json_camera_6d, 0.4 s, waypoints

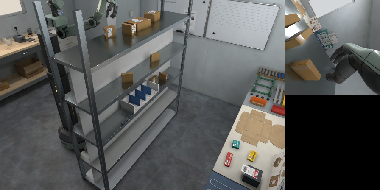R -283 -688 1788, -29 95 7, 74 27 -61, 47, tips 20 23 148, 31 89 150, 8 89 149, -13 48 79. Base. Camera 1440, 1 -81 -58
{"arm": {"position": [-0.283, -0.688, 1.788], "rotation": [0.605, 0.128, 0.786, 0.741, 0.271, -0.614], "gripper": 0.047, "thumb": [0.020, 0.023, 0.148], "index": [0.031, 0.089, 0.150], "middle": [0.008, 0.089, 0.149], "ring": [-0.013, 0.048, 0.079]}, "base": [0.000, 0.000, 0.000]}

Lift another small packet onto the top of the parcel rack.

{"arm": {"position": [-0.291, -0.632, 1.827], "rotation": [0.349, 0.497, 0.795, 0.709, 0.415, -0.570], "gripper": 0.047, "thumb": [0.020, 0.024, 0.148], "index": [0.031, 0.089, 0.150], "middle": [0.008, 0.088, 0.149], "ring": [-0.013, 0.048, 0.079]}, "base": [0.000, 0.000, 0.000]}
